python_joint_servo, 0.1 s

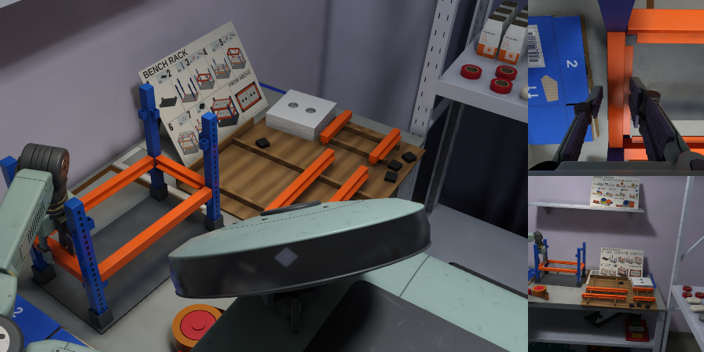R joints -39 109 82 95 78 90 -56, 767 -108 166, 18 -1 -98, -5 -100 0, 37. Torso joints 616. Base. Camera -38 352 1043, 43 -65 -63, -83 -56 2
arm.servo_j([-0.676, 1.908, 1.428, 1.662, 1.365, 1.571, -0.969])
arm.gripper.move(0.037)
torso.move(0.616)
base.move(0.000, 0.000, 0.000)

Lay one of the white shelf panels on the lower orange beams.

arm.servo_j([-0.653, 1.929, 1.415, 1.636, 1.345, 1.591, -0.971])
